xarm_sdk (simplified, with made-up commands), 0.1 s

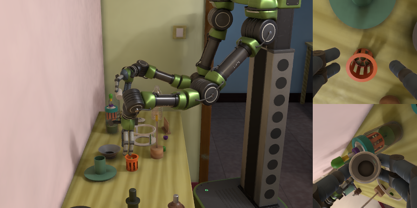R 667 -132 189, 50 62 -61, -54 -32 -78, 27, tips 0 -23 145, 12 22 146, -12 21 146. L 720 346 100, 12 5 -99, 1 -100 -5, 68, tips 0 43 145, 12 -42 146, -12 -42 146. Camera 958 1827 823, -23 -91 -33, -97 24 0
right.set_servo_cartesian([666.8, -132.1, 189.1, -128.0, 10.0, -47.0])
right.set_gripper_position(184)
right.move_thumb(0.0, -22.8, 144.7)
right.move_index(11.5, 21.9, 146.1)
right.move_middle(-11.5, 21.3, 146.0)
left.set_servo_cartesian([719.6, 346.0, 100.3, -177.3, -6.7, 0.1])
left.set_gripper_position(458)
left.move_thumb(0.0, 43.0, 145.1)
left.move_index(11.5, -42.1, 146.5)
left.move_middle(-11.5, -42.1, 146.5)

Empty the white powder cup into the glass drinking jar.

right.set_servo_cartesian([660.2, -89.7, 192.7, -131.5, 0.7, -39.6])
right.set_gripper_position(87)
right.move_thumb(0.0, -12.3, 141.4)
right.move_index(11.5, 12.9, 143.5)
right.move_middle(-11.5, 11.2, 142.9)
left.set_gripper_position(463)
left.move_thumb(0.0, 43.3, 145.1)
left.move_index(11.5, -42.6, 146.5)
left.move_middle(-11.5, -42.6, 146.5)
